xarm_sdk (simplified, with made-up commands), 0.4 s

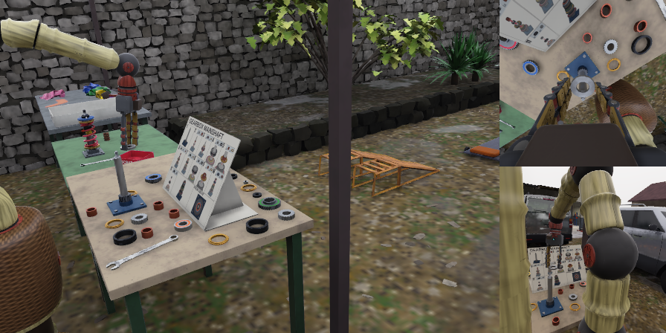R 519 12 258, -14 9 -99, -54 -84 0, 52. Base. Camera 319 -1499 670, 38 86 -35, 90 -43 -7
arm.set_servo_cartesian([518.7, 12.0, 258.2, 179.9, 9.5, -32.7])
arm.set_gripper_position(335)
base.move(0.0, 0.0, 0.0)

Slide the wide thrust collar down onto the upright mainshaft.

arm.set_servo_cartesian([477.9, 38.4, 244.7, 179.9, 9.3, -32.7])
arm.set_gripper_position(277)
